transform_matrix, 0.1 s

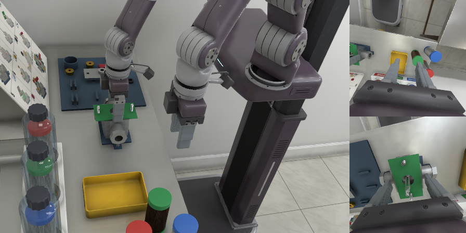R 453 68 946, 1 0 -100, 0 100 0, 86. L 357 367 1112, -1 0 -100, -2 100 0, 43. Base. Camera 607 945 1698, -28 -71 -65, -96 25 14
right matrix: -1.000 -0.004 0.008 0.453 -0.004 1.000 0.001 0.068 -0.008 0.001 -1.000 0.946; gripper: 0.086
left matrix: -1.000 -0.016 -0.005 0.357 -0.016 1.000 0.003 0.367 0.005 0.003 -1.000 1.112; gripper: 0.043
base: 0.000 0.000 0.000

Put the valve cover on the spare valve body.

right matrix: -1.000 -0.004 0.008 0.453 -0.004 1.000 0.001 0.069 -0.008 0.001 -1.000 0.973
left matrix: -1.000 -0.016 -0.005 0.357 -0.016 1.000 0.004 0.367 0.005 0.004 -1.000 1.112
